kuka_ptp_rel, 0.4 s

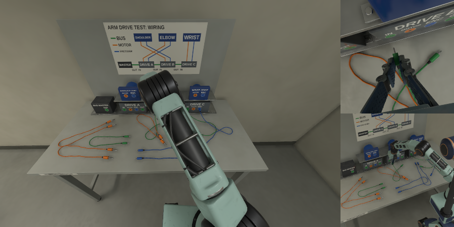R joints -38 53 -20 71 12 43 17, 659 280 69, 28 0 -96, 5 -100 1, 11. Torso joints 322. Base. Camera 5 139 665, 74 3 -67, 4 -100 0

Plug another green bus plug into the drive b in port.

PTP_REL {A1 -0.21, A2 2.04, A3 -1.29, A4 -2.20, A5 1.96, A6 0.78, A7 -1.50}
GRIP(0.0)
SET_torso({t1 -1.4})
